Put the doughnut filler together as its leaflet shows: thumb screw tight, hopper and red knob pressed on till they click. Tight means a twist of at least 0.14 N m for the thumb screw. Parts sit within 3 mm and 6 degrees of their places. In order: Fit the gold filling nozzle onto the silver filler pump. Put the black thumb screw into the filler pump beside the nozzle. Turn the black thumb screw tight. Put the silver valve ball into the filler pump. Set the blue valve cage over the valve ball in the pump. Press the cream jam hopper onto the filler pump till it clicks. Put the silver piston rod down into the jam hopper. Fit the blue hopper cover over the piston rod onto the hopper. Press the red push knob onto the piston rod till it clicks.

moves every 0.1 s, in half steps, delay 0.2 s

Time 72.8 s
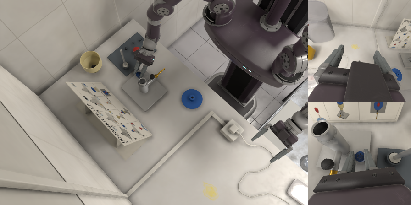C571 R455862415462569438414500551029e494754450 L587788299431552449441500581094e626690335

R505394488498502499500
R513406466
R521430442499502502500
R525466429499504502500
R526498430
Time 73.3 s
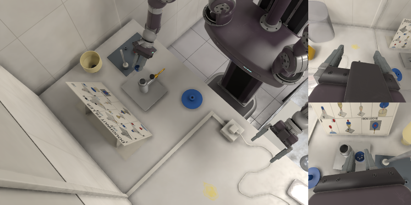C571 R457836412461569439415500553029e498730447 L587788299431552449441500581094e626690335

R520518449498502499500e501514459
R516522469e491516471
R509514487e492510485
Re497504495
hold
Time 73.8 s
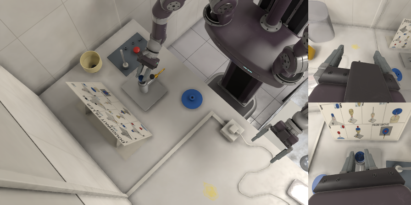C571 R462835396460568439417500555029e501728435 L587788298431552449441500581094e626690336

hold
R502506501
R502514501
R502518501502500501500
R500516503
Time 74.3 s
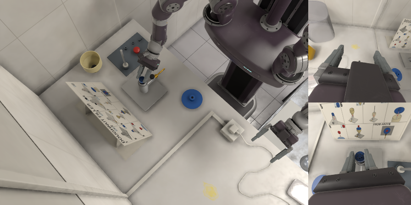C571 R462836396460568439417500555029e500730434 L587788298431552449441500581094e626690336

R503510503
R502502501
hold
hold
R502498501500500500513
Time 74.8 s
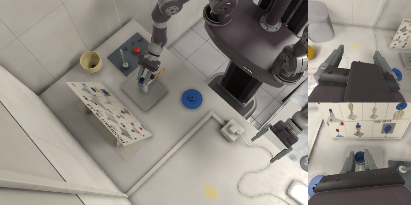C571 R462840396459569440417499555029e500733434 L587788298431552449441500581094e626690336

hold
R503500500
hold
R502498501
hold
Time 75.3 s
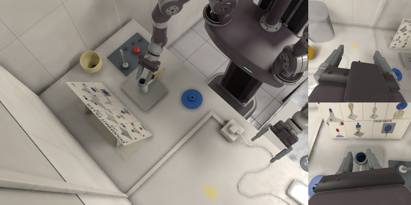C571 R463840396459569440417499555042e500733434 L587788298431552449441500581094e626690335

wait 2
R502478501
R499456502500502500500
R483440504500506500500
R467436508498510499500
R434450515498514499500
